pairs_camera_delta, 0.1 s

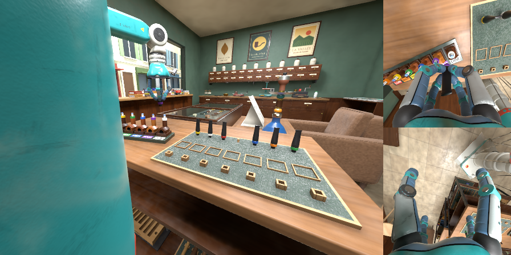R 382 -2 -218, -1 96 29, -53 -25 81, 126, tips 0 -73 123, 72 0 123, 0 72 123, -72 0 123. L -130 -124 529, 1 96 28, 99 -4 10, 14, tips 0 12 124, 13 0 123, 0 -15 123, -14 0 123. Base. Head 58 16. Camera 1065, 0 -96 -28

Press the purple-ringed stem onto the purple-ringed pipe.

R: position x=+0 y=+0 z=+0 | L: position x=-34 y=+5 z=+10 rotation rx=+0.1 ry=-0.8 rz=-0.3 grip=-14 thumb thumb_x=+0 thumb_y=-12 thumb_z=-6 index index_x=-14 index_y=+0 index_z=-8 middle middle_x=+0 middle_y=+16 middle_z=-8 ring ring_x=+15 ring_y=+0 ring_z=-7 | base forward=+0 left=+0 turn_left=+0.0
